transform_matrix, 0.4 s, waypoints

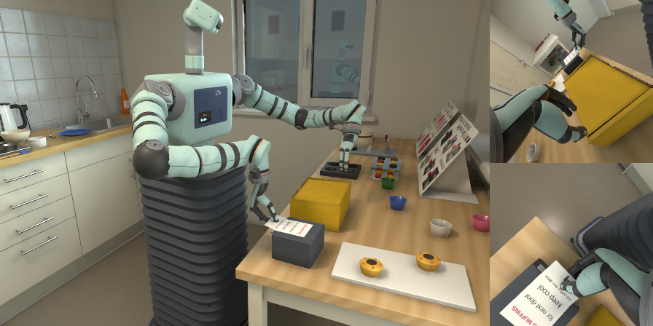R 434 -181 83, 72 6 -69, -69 -5 -72, 0, tips 13 33 104, 17 44 105, 4 43 106. L 510 194 152, 0 0 -100, -21 98 0, 30, tips 13 -18 104, 18 -60 105, 3 -61 106. Base. Camera 844 -944 515, -53 80 -29, 84 55 -2
right matrix: 0.078 -0.689 0.720 0.434 -0.997 -0.055 0.055 -0.181 0.001 -0.722 -0.691 0.083; gripper: 0.000; thumb: 0.013 0.033 0.104; index: 0.017 0.044 0.105; middle: 0.004 0.043 0.106
left matrix: -0.977 -0.213 -0.003 0.510 -0.213 0.977 0.001 0.194 0.002 0.002 -1.000 0.152; gripper: 0.030; thumb: 0.013 -0.018 0.104; index: 0.018 -0.060 0.105; middle: 0.003 -0.061 0.106
base: 0.000 0.000 0.000

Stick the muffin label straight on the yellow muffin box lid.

right matrix: 0.078 -0.628 0.774 0.438 -0.997 -0.045 0.064 -0.173 -0.006 -0.777 -0.630 0.128; thumb: 0.014 0.045 0.100; index: 0.018 0.040 0.103; middle: 0.004 0.038 0.103
left matrix: -0.977 -0.213 -0.002 0.510 -0.213 0.977 0.001 0.193 0.002 0.002 -1.000 0.152; thumb: 0.013 -0.018 0.105; index: 0.017 -0.061 0.106; middle: 0.003 -0.060 0.105
